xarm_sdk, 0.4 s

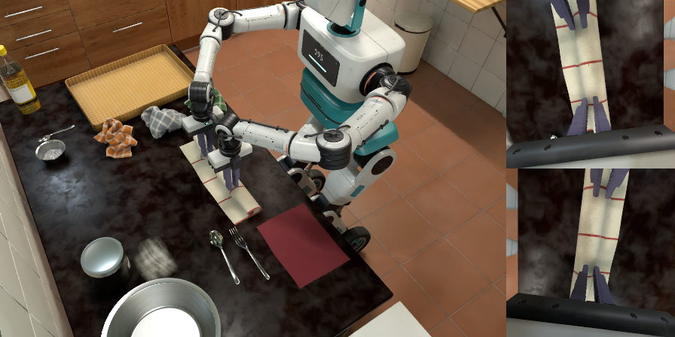R 531 -46 811, 0 1 -100, 100 9 0, 13. L 516 126 811, 0 0 -100, -100 -9 0, 14. Base. Camera 834 911 1897, -29 -57 -77, -89 45 0
right.set_servo_cartesian([531.3, -45.9, 811.4, -180.0, -0.4, 95.0])
right.set_gripper_position(89)
left.set_servo_cartesian([515.6, 125.8, 811.5, -179.8, 0.2, -85.1])
left.set_gripper_position(90)
base.move(0.0, 0.0, 0.0)

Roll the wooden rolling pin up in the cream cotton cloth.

right.set_servo_cartesian([541.1, -46.2, 808.0, -180.0, -0.4, 95.0])
left.set_servo_cartesian([525.2, 127.5, 807.5, -179.8, 0.2, -85.1])
